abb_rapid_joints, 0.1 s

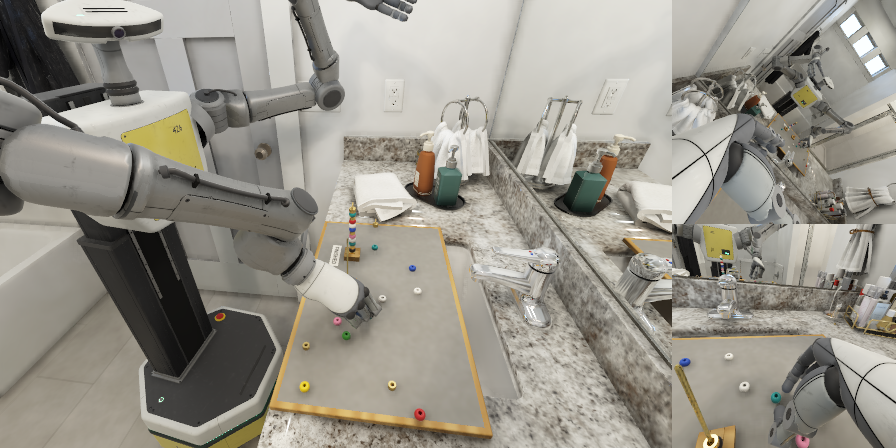R joints 108 65 -119 114 -134 41 -48, 640 -196 43, 20 40 -89, 92 -40 2, 9, tips 17 33 122, 18 69 124, 7 47 80, -11 44 71. L joints 74 57 -2 119 68 -99 136, 609 227 552, 50 -85 -19, -77 -53 35, 104, tips 9 10 133, 25 -112 135, 7 -113 135, -11 -113 131. Torso joints 677. Base. Camera 716 -609 512, -23 80 -55, 97 26 -2
T_ROB_R: MoveAbsJ [108.3,64.5,-118.7,113.6,-134.0,40.7,-48.5], vmax, fine, tool0;
T_ROB_R: g_MoveTo 9.2;
T_ROB_R: Set_thumb [16.7,32.6,121.9];
T_ROB_R: Set_index [18.1,69.2,123.9];
T_ROB_R: Set_middle [6.7,46.7,80.2];
T_ROB_R: Set_ring [-10.6,43.6,71.3];
T_ROB_L: MoveAbsJ [74.0,56.9,-2.2,118.6,67.8,-99.0,136.3], vmax, fine, tool0;
T_ROB_L: g_MoveTo 103.7;
T_ROB_L: Set_thumb [8.8,9.9,133.1];
T_ROB_L: Set_index [24.9,-112.5,134.8];
T_ROB_L: Set_middle [6.5,-112.5,135.3];
T_ROB_L: Set_ring [-11.4,-113.3,131.3];
Set_torso [677.0];
Set_base [0.0,0.0,0.0];

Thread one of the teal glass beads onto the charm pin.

T_ROB_R: MoveAbsJ [107.8,64.7,-119.0,112.6,-134.2,39.7,-49.2], vmax, fine, tool0;
T_ROB_R: Set_thumb [17.1,32.5,121.8];
T_ROB_R: Set_index [18.0,68.9,123.8];
T_ROB_R: Set_middle [6.6,46.9,80.6];
T_ROB_R: Set_ring [-10.6,43.8,70.6];
T_ROB_L: MoveAbsJ [74.0,56.9,-2.2,118.6,67.8,-99.1,136.4], vmax, fine, tool0;
